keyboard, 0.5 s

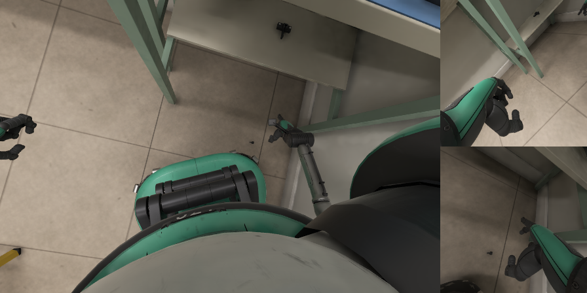R 331 723 71, -18 94 -27, 50 33 80, 89, tips 17 28 107, 27 144 97, 4 120 123, -9 40 66, -21 39 60. L -402 464 28, 0 100 0, -45 1 -89, 16, tips 17 -25 106, 17 -69 108, 7 -44 74, -10 -40 66, -21 -39 59. Base. Head -15 59. Camera 944, 13 99 2, 99 -13 0

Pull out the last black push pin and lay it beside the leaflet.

R> a33 f21 s30 k7 e10 j6 L> x1
